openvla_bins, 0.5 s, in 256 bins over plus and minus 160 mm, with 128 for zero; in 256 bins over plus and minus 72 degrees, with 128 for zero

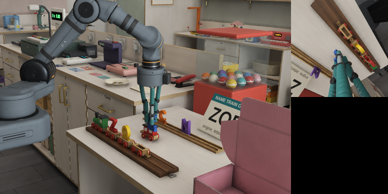R 21 84 1363, 1 96 30, -80 18 -57, 20. Base. Camera 572, 1 -96 -28

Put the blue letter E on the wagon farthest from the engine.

98 157 77 128 127 127 22 128 128 128
